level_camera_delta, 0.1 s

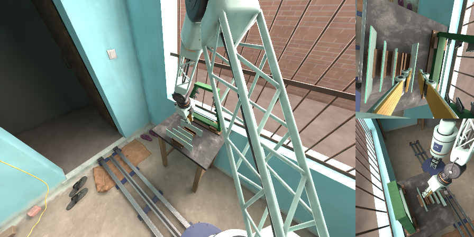R 101 682 721, 24 93 29, 59 -38 71, 24. Base. Camera 848, 0 68 74, 100 0 0

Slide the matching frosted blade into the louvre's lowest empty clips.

R476503472489500510500 B500500500
